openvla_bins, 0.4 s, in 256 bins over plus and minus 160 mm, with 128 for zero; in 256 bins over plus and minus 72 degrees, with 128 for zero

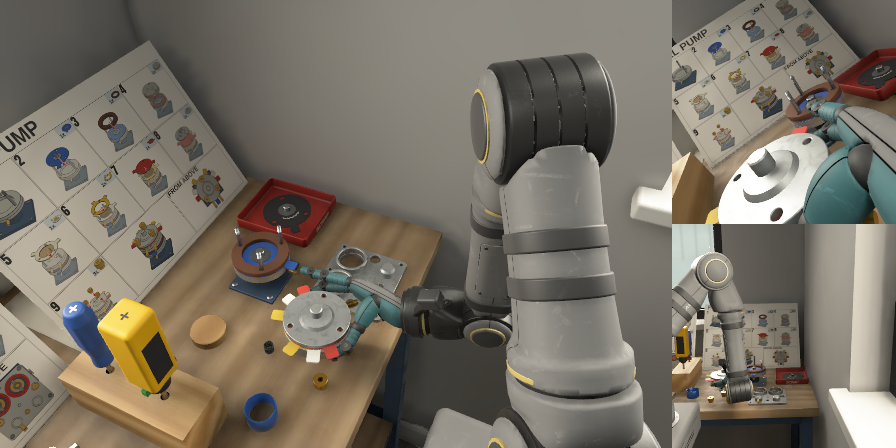R -25 127 678, -88 46 -12, -40 -59 70, 81, tips -2 -8 99, 22 120 82, 2 86 105. Base. Camera 638, -3 -72 -69

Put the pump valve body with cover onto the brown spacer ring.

111 97 133 128 135 135 255 128 128 128 128 128 128 128 128 128 128 128 128
